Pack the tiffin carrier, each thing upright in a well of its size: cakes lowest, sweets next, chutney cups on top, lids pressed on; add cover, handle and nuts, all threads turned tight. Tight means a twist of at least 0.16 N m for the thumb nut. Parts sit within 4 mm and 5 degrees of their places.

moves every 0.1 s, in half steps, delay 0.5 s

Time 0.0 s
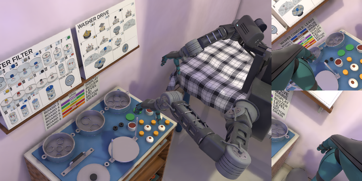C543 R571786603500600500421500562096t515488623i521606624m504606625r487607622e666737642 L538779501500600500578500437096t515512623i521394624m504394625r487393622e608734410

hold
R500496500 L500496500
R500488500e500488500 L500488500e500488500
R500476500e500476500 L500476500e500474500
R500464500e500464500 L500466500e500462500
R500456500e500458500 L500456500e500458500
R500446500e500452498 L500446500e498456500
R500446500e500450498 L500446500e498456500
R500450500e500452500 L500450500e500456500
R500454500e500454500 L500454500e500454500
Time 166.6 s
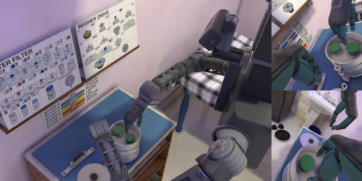C543 R520799499499600499423499436040t516509624i515584626m506544572r490541565e604748578 L486789471500600500517500401000t515460625i521444625m504448626r487449622e530752368

R539482601502524499500 L556528539500480500500t500498500i500502500m500500499
R538482595502522499500 L540528526500486500500t500499500
R532484580500520500500 L521520513m500501499e506510513
R524488561499514498500 L508508503500498500500m500501500
R512494532500508500500 L497500499
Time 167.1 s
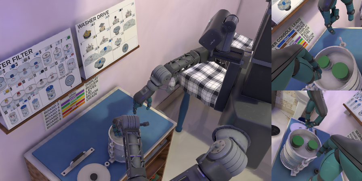C543 R530792524500600500411500454040t515509624i515584626m506543574r490540566e625738590 L508795486500600501542501409000t515455623i521446625m504451625r487449622e534761375

R503498512
hold
hold
Li499503499
hold
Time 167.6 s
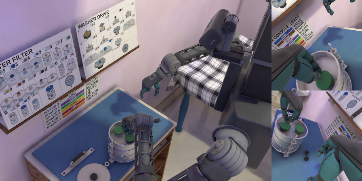C543 R539788547500600500404500471040t515509624i515584626m506543574r490540566e643727594 L517800492500600501551501414000t515456624i522446626m504450625r487449622e536766381

hold
hold
R500502500
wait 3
L500518500
L500536500
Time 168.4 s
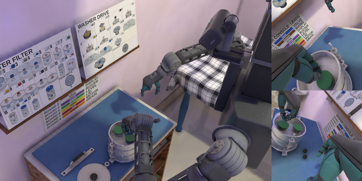C543 R540788548500600500404500472040t515509624i515584626m506543574r490540566e644726594 L517800492500600501551501414000t515456624i521446626m504450625r487449622e536766381

L502542499
L501536502
L500534500
L502534499t501490497i500505498m500502499
R500500500 L503536497t503476489i499513494m501506497
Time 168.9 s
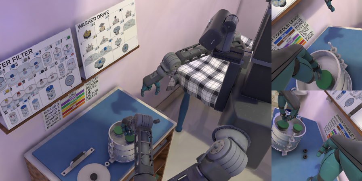C543 R540788548500600500404500472040t515509624i515584626m506543574r490540566e644727594 L517802492500600501551501414000t515456624i521446626m504450625r487449622e537767381

Lt505465480i499519490m501510494
Lm501509495
Lt506464479i499520490m500509495
L501530497
L501510497
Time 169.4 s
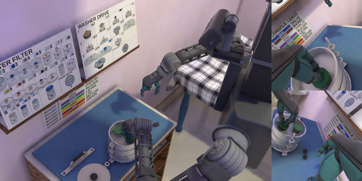C543 R539788548500600500404500472040t515509624i515584626m506543574r490540566e644726594 L517807493500600502551502414000t515457625i521448625m504451625r487449622e539768381

L496486502t505471484i499515492m501506496
L474472520t505476488i499514494m502505497
L444468542
L427484553t506474484i496517492m502509495
L433506551t506474484i497518490
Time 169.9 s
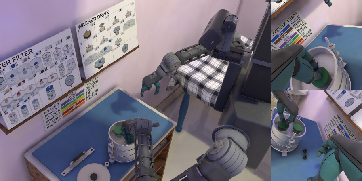C543 R539788548500600500404500472040t515509624i515584626m506543574r490540566e644727594 L517807493500600502551502414000t513454623i520449624m503452624r487449622e539769381

L459526531
L483536512
L498538501t505475485i497516492
L502534499t503484490i498511495m500507497e504504498
L503532497t501491494i499505498m499504499
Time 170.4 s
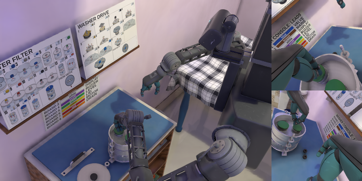C543 R539788548500600500404500472040t515509624i515584626m506543574r490540566e644727594 L506803501500600501551501414000t514448621i521449625m504450625r487449622e534766389

Lt500499498i500499501m499500501
hold
Lt503483491i499506497m500503499
L505528491t505470482i498513493m501507497
L507510491t505471483
